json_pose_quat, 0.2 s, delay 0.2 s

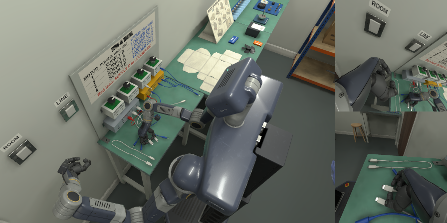R 427 -49 1, -48 7 -87, 32 94 -10, 11, tips 17 28 106, 18 65 108, 6 43 74, -10 40 66, -21 39 60. L 496 314 371, 8 -87 -48, -94 -23 26, 11, tips 17 -28 106, 17 -66 108, 7 -43 74, -10 -40 66, -21 -39 60. Base. Camera 30 464 1216, 28 -51 -81, -86 -51 2
{"right": {"position": [0.427, -0.049, 0.001], "rotation": [0.250, -0.171, -0.953, 0.007], "gripper": 0.011, "thumb": [0.017, 0.028, 0.106], "index": [0.018, 0.065, 0.108], "middle": [0.006, 0.043, 0.074], "ring": [-0.010, 0.040, 0.066], "little": [-0.021, 0.039, 0.060]}, "left": {"position": [0.496, 0.314, 0.371], "rotation": [0.394, 0.716, -0.478, 0.322], "gripper": 0.011, "thumb": [0.017, -0.028, 0.106], "index": [0.017, -0.066, 0.108], "middle": [0.007, -0.043, 0.074], "ring": [-0.010, -0.040, 0.066], "little": [-0.021, -0.039, 0.060]}, "base": [0.000, 0.000, 0.000]}

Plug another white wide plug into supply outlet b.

{"right": {"position": [0.427, -0.049, -0.005], "rotation": [0.249, -0.171, -0.953, 0.006], "middle": [0.006, 0.044, 0.074], "ring": [-0.010, 0.041, 0.067]}}
